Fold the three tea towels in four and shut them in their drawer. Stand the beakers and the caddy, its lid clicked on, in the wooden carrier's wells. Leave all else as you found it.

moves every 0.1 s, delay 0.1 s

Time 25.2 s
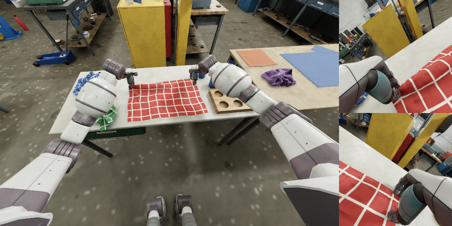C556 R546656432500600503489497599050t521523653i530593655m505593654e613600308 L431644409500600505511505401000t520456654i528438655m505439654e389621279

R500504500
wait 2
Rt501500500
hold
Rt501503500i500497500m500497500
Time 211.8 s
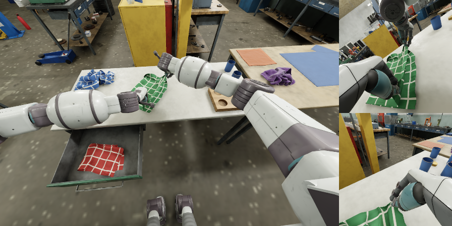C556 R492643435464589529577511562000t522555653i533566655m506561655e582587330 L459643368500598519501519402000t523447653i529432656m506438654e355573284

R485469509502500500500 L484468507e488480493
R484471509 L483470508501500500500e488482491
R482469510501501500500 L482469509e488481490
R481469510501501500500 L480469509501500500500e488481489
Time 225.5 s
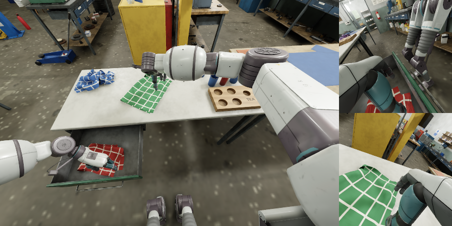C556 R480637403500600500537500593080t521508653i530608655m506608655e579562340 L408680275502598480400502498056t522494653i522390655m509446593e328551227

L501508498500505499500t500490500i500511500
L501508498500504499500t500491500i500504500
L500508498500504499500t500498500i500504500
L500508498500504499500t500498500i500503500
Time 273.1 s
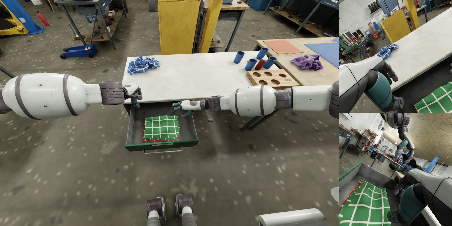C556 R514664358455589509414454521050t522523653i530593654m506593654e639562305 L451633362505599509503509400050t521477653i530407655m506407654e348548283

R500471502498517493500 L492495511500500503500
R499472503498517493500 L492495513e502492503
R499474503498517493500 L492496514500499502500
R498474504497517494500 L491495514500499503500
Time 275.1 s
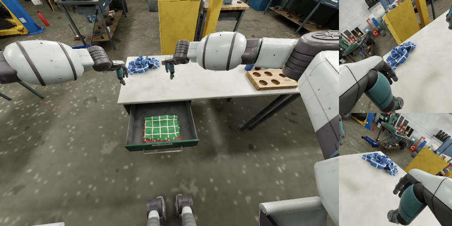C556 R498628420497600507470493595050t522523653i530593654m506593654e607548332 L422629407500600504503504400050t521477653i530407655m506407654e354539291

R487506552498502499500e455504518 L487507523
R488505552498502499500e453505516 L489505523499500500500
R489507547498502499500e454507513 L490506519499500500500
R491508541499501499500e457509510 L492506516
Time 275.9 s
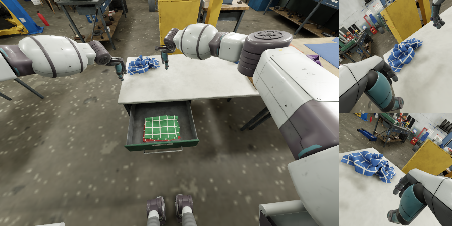C556 R490633452500600499474501597050t522523653i530593654m506593654e574552343 L415633421500600500503500400050t521477653i530407655m506407654e362540300

hold
hold
hold
hold
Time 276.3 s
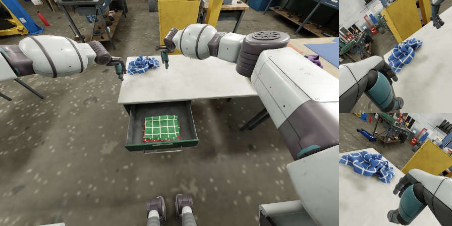C556 R490633452500600500474500597050t522523653i530593654m506593654e573552343 L415633421500600500503500400050t521477653i530407655m506407654e361540300

R501501501
R501501501 L500500501
hold
hold
hold
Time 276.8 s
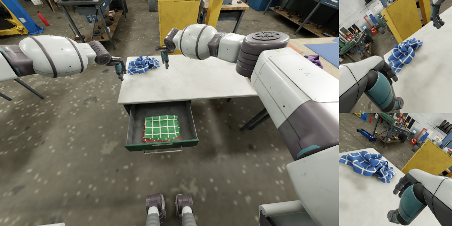C556 R490633452500600500474500597050t522523653i530593654m506593654e573552343 L415633421500600500503500400050t521477653i530407655m506407654e362540300

B501500500
B509500500
B525501499
B541501498
B552501498
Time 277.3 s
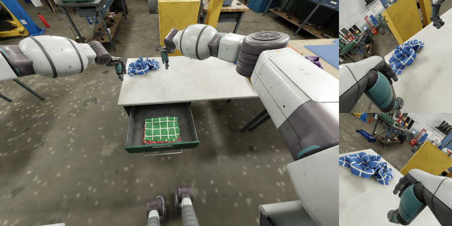C556 R490631454500600501474499597050t522523653i530593654m506593654e572553343 L415631422500600501503501400050t521477653i530407655m506407654e361541300

B554502498
B548502499
B534501499
B516500500
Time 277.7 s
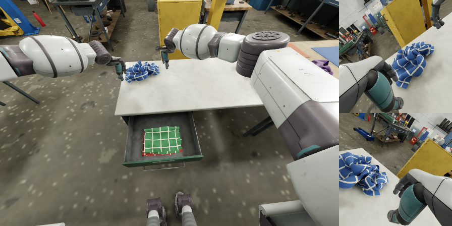C557 R490634452500600499474501597050t522523653i530593654m506593654e573552338 L415634420500600499503499400050t521477653i530407655m506407654e362540296

L501494493
hold
hold
hold
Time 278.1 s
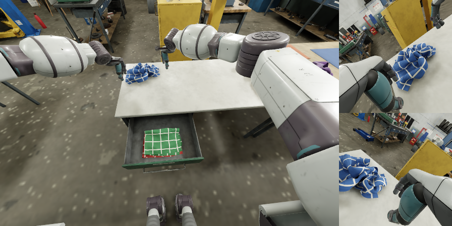C556 R490632453500600500474500597050t522523653i530593654m506593654e572553344 L415632421500600500503500400050t521477653i530407655m506407654e361541301

L500504503
hold
hold
hold
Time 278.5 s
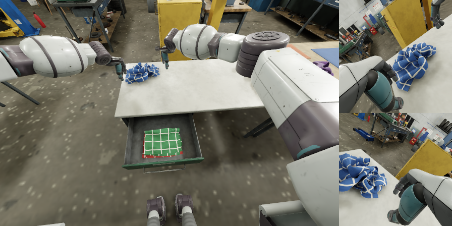C557 R490633452500600500474500597050t522523653i530593654m506593654e573552342 L415633421500600500503500400050t521477653i530407655m506407654e362540299

hold
hold
R500501500 L500501500
R500500498 L500500499 B502500500
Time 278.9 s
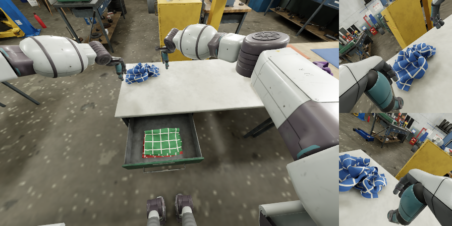C556 R490633452500600500474500597050t522523653i530593654m506593654e573552343 L415633421500600500503500400050t521477653i530407655m506407654e362540300

R501499496 L500499496 B504500500
R501499494 L501499493 B506500500
R501501492 L501501492 B508500500
R501501490 L501501491 B511500500
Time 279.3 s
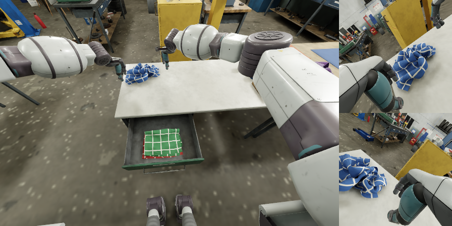C556 R491633451500600500474500597050t522523653i530593654m506593654e574552342 L415633419500600500503500400050t521477653i530407655m506407654e361540299

R501501488 L502501489 B512500501
R502501487 L502501487 B514500501
R501501485 L502500485 B515500500
R501499484 L502499484 B516500500
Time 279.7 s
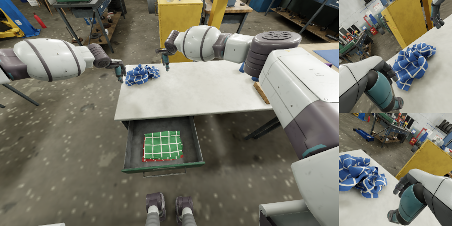C556 R491633445500600500474500597050t522523653i530593654m506593654e579552341 L416633414500600500503500400050t521477653i530407655m506407654e358541295

R502500484e513495497 L502500484e492496491 B516500500
R502501484e513495497 L501501484 B517500501
R502500484e513496497 L502500484 B517500500
R502500483e512498497 L502501483 B516500500
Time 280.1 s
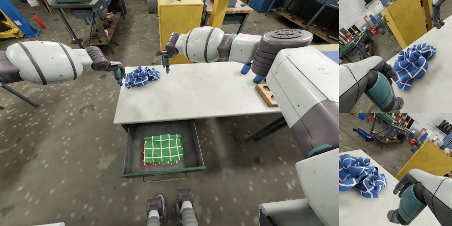C556 R492633439500600501474499597050t522523653i530593654m506593654e585550339 L417633407500600500503500400050t521477653i530407655m506407654e355540292

R502500484 L502500484 B516500500
R502499485 L502499485 B515499501
R501501486 L502500486 B514499501
R501501488 L501501488 B512500501
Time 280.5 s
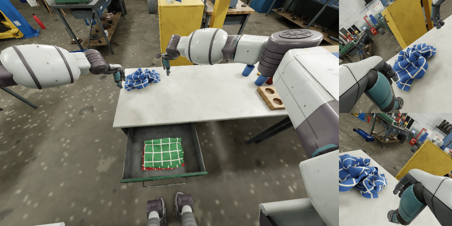C556 R493633432500600500474500597050t522523653i530593654m506593654e590550338 L417633401500600500503500400050t521477653i530407655m506407654e352540288

R502499489 L501499490 B511500500
R501499491 L501500491 B509500500
R500499493 L501500493 B507500500
R501500495 L501500495 B504500500
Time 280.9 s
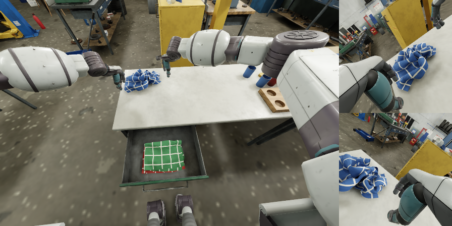C556 R493633428500600500474500597050t522523653i530593654m506593654e593550337 L418633397500600500503500400050t521477653i530407655m506407654e350540286

hold
hold
hold
hold
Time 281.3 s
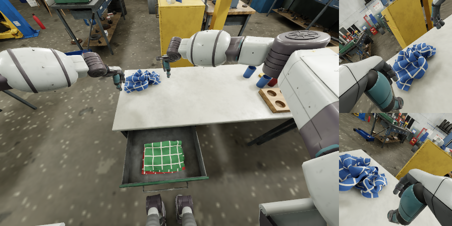C556 R493633427500600500474500597050t522523653i530593654m506593654e594550338 L418633396500600500503500400050t521477653i530407655m506407654e349540285

hold
hold
Rt500498500i500503501m500498499
Rt500489502i498513503m500483490
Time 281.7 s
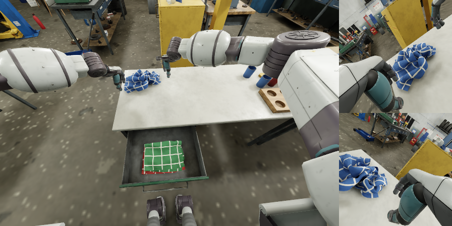C556 R493633427500600500474500597050t522523653i530593654m506593654e594550337 L418633396500600500503500400050t521477653i530407655m506407654e349540285

Rt500478502i495521502m501466469
Rt500474500i493529498m502465454
Rt500474497i494520497m501481456
Ri497515496m501495471
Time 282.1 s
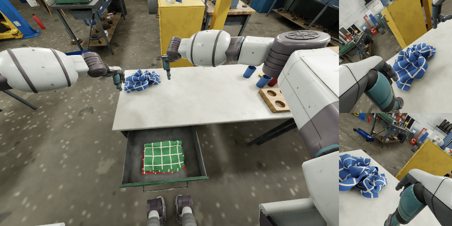C556 R493633427500600500474500597069t521499655i524620656m507557616e594550338 L418633396500600500503500400050t521477653i530407655m506407654e349540285

Ri498506498m501499486
Rm501498493
hold
hold
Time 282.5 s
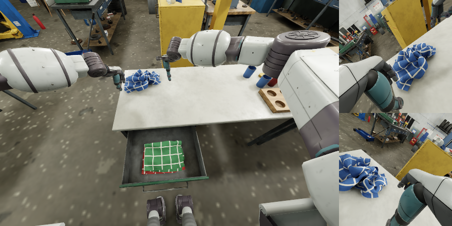C556 R493633427500600500474500597085t521487652i522629653m508554595e594550337 L418633396500600500503500400050t521477653i530407655m506407654e349540285

R500500500501496499500t500505501i500499500m500500499 L500500501500501500500t500501500i500499500m500499500
R499500499501492499500t500508501i500496501 L500501501500503500500t500503500i500497500m500497500
R498500499501487498500t500511501i500493502 L500502502500505500500
R498501499502483498500t500511500i500491501 L500502502500507500500
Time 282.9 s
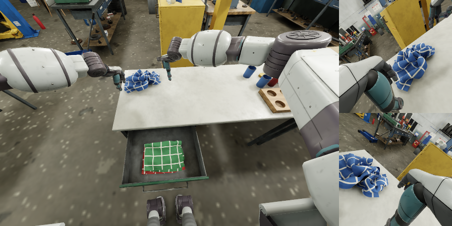C556 R493633427501600501467499594077t522493653i522627653m509554593e594550337 L418633396500600500500500400053t521479653i530405655m506405654e349540285

R498502499503481498500t500511500i500489501 L500502503500508500500
R498503499502481498500t500511500i500489500e503496499 L500503503500508500500
R497502499502481497500t500511500i500490500 L501503503500507500500
R497501499502481497500t500511500i500490500 L501503503500507499500
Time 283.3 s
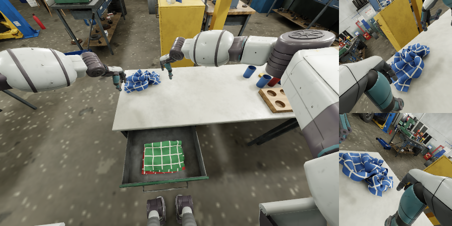C556 R492634427504600505443498582057t522506653i522613655m509554593e595549337 L418634398499600500489500401056t521480653i530404655m506404654e349540285

R497504498502481497500t500511500i500489500 L500504503500507499500
R498504499502481498500t500510500i500489500 L500505503500508500500
R497504499502481498500t500502500i500489500 L501504502500508500500
R498504500502481498500t500502500i500495500e497503501 L501504502500507500500
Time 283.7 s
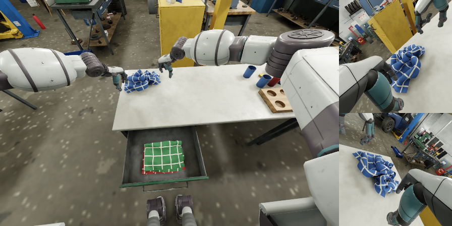C556 R491635427506599510423498564038t522519653i522600655m509554593e595549337 L419636399500600500479500402056t521480653i530404655m506404654e350540286

R497504499502481497500t500502500i500496500 L501505503500507500500
R498503500503481497500 L501505503500508500500e503497504
R498505498502481498500t500501500i500497500 L501505503500508500500
R499505499503481499500t500506499i501491499m500500497 L501504503500507500500
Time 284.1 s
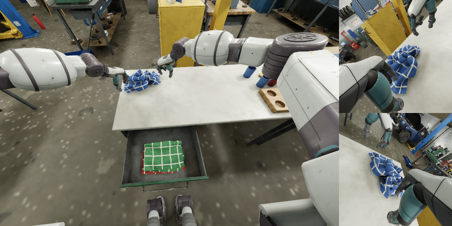C556 R490636427506599515409499541034t522520653i522595655m509554593e594551337 L419638400500600500468500405056t521480653i530404655m506404654e351540287

R499506499503481499500t500499500i500499500m500501500 L501506503500506500500
R499506500504481500500t500501500m500500501 L501506503500506499500
R498507499503480500500 L500506503500506499500
R498509499503480500500e492517500 L501507503500506500500
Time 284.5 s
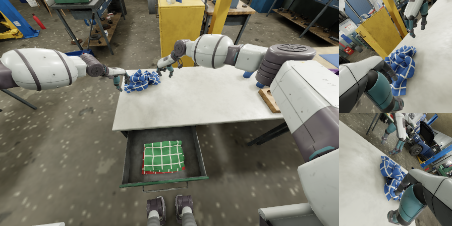C556 R489639426502598521401498516032t521522653i522593655m509554593e593558337 L419640401500600500460500408056t521480653i530404655m506404654e352540289

R497508500504481500500i500501500e490514501 L501507503500507500500
R498508501504481500500e489514500 L502507503500507500500
R499508501504481500500e487514500 L501507503500506500500
R498510500503481500500e484514501 L502508503500506500500
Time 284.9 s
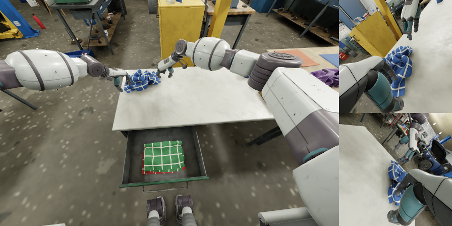C556 R488641427495596526401498488032t521522653i522594655m509554593e589565336 L420642402500600500451500413056t521480653i530404655m506404654e353542290

R498511501503481500500e482513501 L502509502500506500500
R498511501504481500500e481511502 L501509503500506500500
R498510501504483500500e482508502 L501507503500506500500
R499509501503486500500e483505503 L501507502500505500500
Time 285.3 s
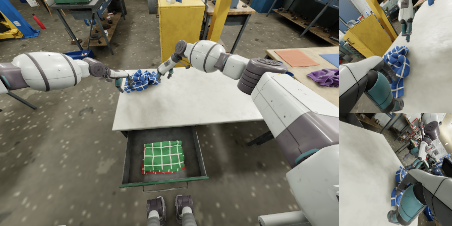C556 R487646427487595529408499462032t521522653i522594655m509554593e582570337 L420646403500600500444500417056t521480653i530404655m506404654e355545292

R499507501502489500500 L501506501500504500500
R500504501501492500500 L501504501
R499502500 L500501501500501500500
R500502500500499499500 L500501500
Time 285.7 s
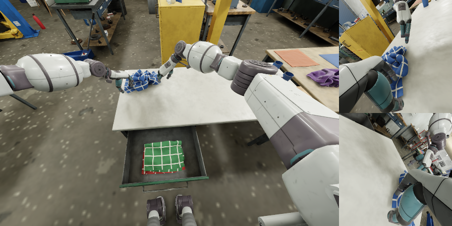C556 R487648427482594529414499449032t521522653i522594655m509554593e577572338 L421648404500600500440500420056t521480653i530404655m506404654e356547293

R500500500
hold
hold
hold
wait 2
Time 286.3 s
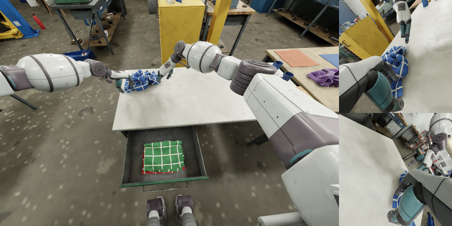C556 R487648427483594529414500449032t521522653i522594655m509554593e576572338 L421648404500600500440500420056t521480653i530404655m506404654e356548293

hold
R499501501 L500502499
R497503503 L499504499
R495506505 L498507498
R494508507 L497508498
R494509508 L497509497e500502500
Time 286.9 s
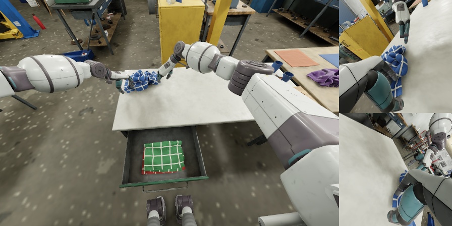C556 R486650428483594529414500449032t521522653i522594655m509554593e573573338 L420650404500600500440500420056t521480653i530404655m506404654e356548293

R495509508 L498509498e501502501
R494509507 L500509499e501503501
R495509506 L500509499e502505502
R495509504 L500509499e502505502
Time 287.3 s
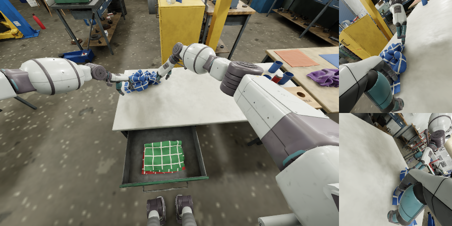C556 R484653431482594529414500449032t521522653i522594655m509554593e566574339 L420653403500600500440500420056t521480653i530404655m506404654e356550293

R496507504 L499507500e502504502
R496507502 L500506500e501504501
R498506502 L500504500e501503501
Le501501501
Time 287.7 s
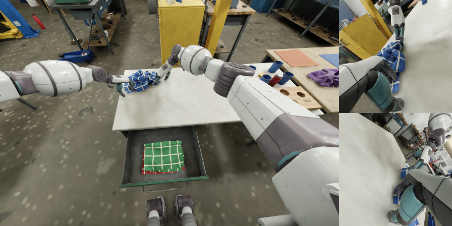C556 R482657433482594529414500449032t521522653i522594655m509554593e560575339 L420656403500600500440500420056t521480653i530404654m506404654e356551293

R499502501 L499503500
Ri499500500
L499503500499500500500
Ri499501500
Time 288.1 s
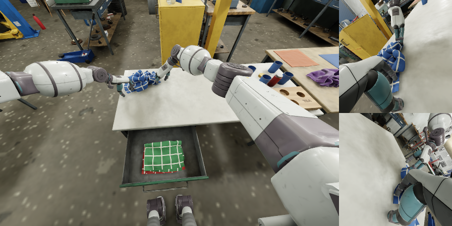C556 R481657433482594529414500449031t521522653i522593655m509554593e558576339 L420657403500600501440501420056t521480653i530404654m506404654e356552293

hold
Rt500501500i500499500 Lt500497500i500501500m500501500
R500502501t500505500i501495500 Lt500494500i500504500m500505500
R500503501
Lt500495500i500505500m500505500
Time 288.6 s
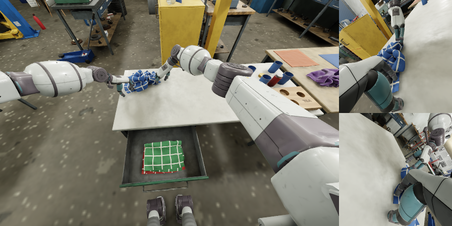C556 R481657433482594529414500449030t521523653i522593655m509554593e558576339 L420657403500600500440501420053t521479653i530405654m506405654e356552293

Rt500504500i501495500 Lt500496500i500504500m500505500
Lt500496500i500504500m500505500
Rt500503500i501495500 Lt500496500i500504500m500505500
Rt500504500i501494500 Lt500496500i500504500m500505500
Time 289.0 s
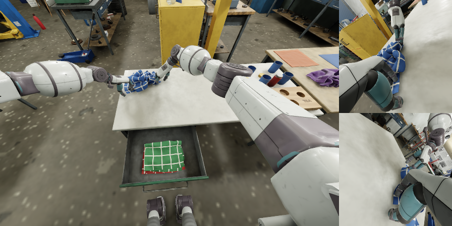C556 R481657433482594529414499449024t521528653i522590655m509554593e558576339 L420656403500600500440500420043t521474653i530409654m506412654e356552294

Lt500495500i500504500m500505500
Rt500504500i501494500 Lt500495500i500504500m500505500
Rt500504500i501493500 Lt500495500i500504500m500505500
Ri501493500 L500504501t500494500i500504500m500505500
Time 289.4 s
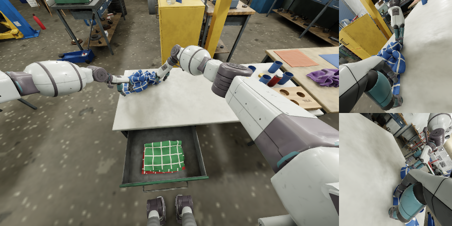C556 R481657433482594529414499449019t522532653i522588655m509554593e558576339 L420656403500600500440500420035t521471654i530414654m506418654e356552294

Rt500504500i501492499 Lt500494499i500504500m500505500
Ri501492499 Lt500494499i500504500m500505500
Rt500504500i501492499 Lt500494499i500504500m500505500
Rt500504500 Lt500496500i500504500m500505500
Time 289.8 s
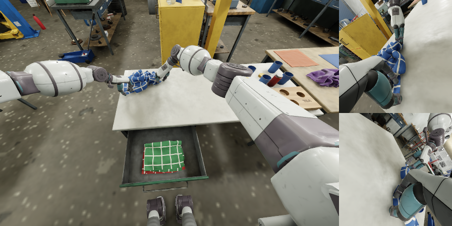C556 R481657433482594529414499449012t522536653i523582655m509554593e558576339 L420656403500600500440500420024t521466653i529418654m506424654e357552294

Ri501494500 Li500504500m500505500
Rt500504500i501494500 Lt500497500i500504500m500505500
Rt500504500i501494500 Lt500496500i500504500m500505500
Rt499504500i501492499 Lt500496500i500504500m500505500
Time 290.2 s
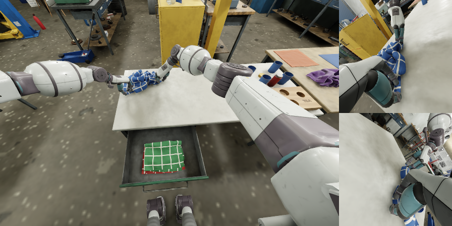C556 R481657433482594529414499449006t522540653i523578656m509554593e558576339 L420656403500600500440500420015t522462653i529423654m506430654e356552294

Rt499504500i501492499 Lt500496500i500504500m500505500
Rt499504500i501492499 Lt500495500i500504500m500505500
Rt500504500i501493500 Lt500495500i500504500m500505500
Rt500504500i501493500 Lt500494500i501504501m500504500
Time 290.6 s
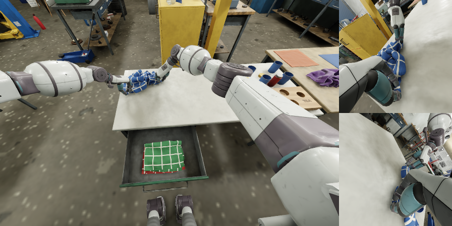C556 R481657433482594529414499449000t521545653i524572656m509554593e558576340 L420656403500600500440500420007t522459653i529428654m506436655e356552294

Rt500504500i501492499 Lt500493500i501504501
Rt500504500i501491498 Lt500493500i500505500
Rt500505500 Lt500493500i500506500
Rt500505500 Lt500492499i500506499
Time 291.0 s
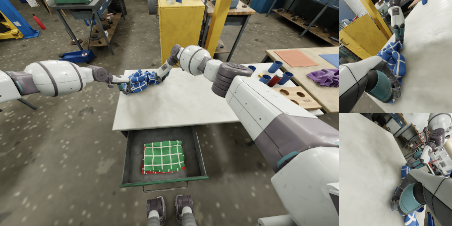C556 R481657433482594529414499449000t521549654i525566656m509554593e558576339 L420656403500600500440500420000t521454654i530433655m506439655e357552294

Rt500505499i500497499 Lt500492499
Rt501514495i502486495m500500498 Lt501484495i499509497m501505498
Rt503524490i505475490m500499496 Lt503474490i499514494m501509495
R501502501t504533486i506468485 L500504500t504466485i499519491m501512493
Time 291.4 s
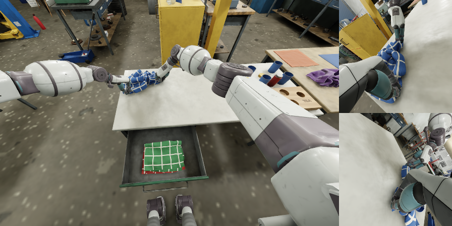C556 R481657434482594529414500449000t521549654i525564655m509554593e558576340 L419656403500600500440500420000t521452655i530438655m506438655e356552294

R502499500m500500496 L500500499
R503494498t505532486m500500496 L499495498
R505487496m500500496 L499488497m501506496
R505482494t505532486m500500496 L500482495
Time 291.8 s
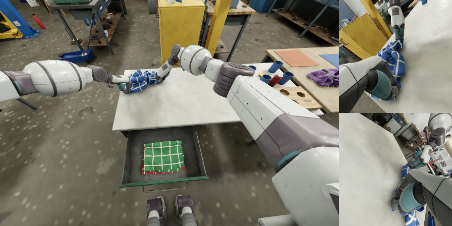C556 R482656433483594529414500449000t520550654i526562654m509554588e561575339 L420656402500600500440500420000t519448653i527437655m505443653e356551293

R507480493m500500496 L500479494i502520491e494487494
R505482494m500500496 L500481494e494487495
R504487496m500500496 L499486496
R502494497t501501500i499503501m500501500 L500494497t501501500i499499500m501493502
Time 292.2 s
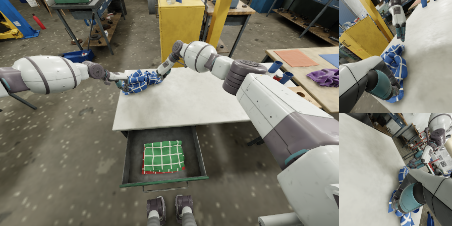C556 R484648431483594530414500449000t520550654i526562654m509554583e570572339 L419647401500600500440500420000t520447653i530437655m505443652e353546290

R501497499t501500499i500504501m500501505 L500497500
Rm500500508
Rt501504498i501498499m500500507 Lt502491497i499506497m500500499
Ri501496499m500500502 Lt502488496i500507497m500503498
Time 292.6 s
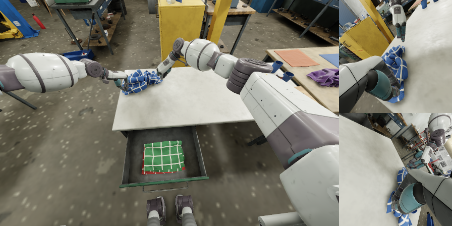C556 R485646430483594529414500449000t520549653i526566656m509554586e572571339 L419645400500600500440500420000t520450653i530435655m506436654e353545289

Rt502513495i502487495m500500498 Lt502491497i500505498m500502499
Rt501506498i501495498m500500496 Lt502496499i500502499m500500501
Rt501503499i500498499m500500496 Lt501498499
Li500501499
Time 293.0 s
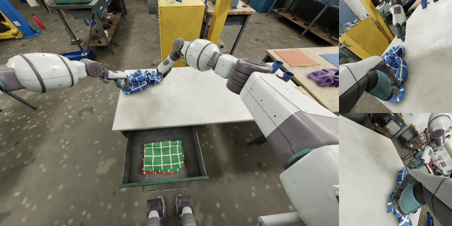C556 R485646430483594529414500449000t520551652i527565655m509554587e572571339 L419645400500600500440500420000t520448653i530435655m506437654e353545289

Lt501498499
Lt501497499i500502499m500500499
R500501500m500500501 L499501500
R499504501t501502499 L498503502i500502500
R498508503 L497507504
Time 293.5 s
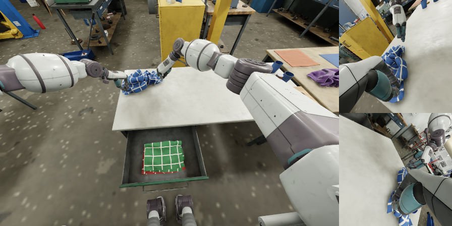C556 R485646430483594529414500449000t520551652i526566655m509554585e572571339 L419646400500600500440500420000t520449653i530435654m506436654e353545289

R497513505e487502501 L497511505
R496515506i501498499e483503501 L496514506
R496515507e481504500 L496514506
R495515506 L498515505
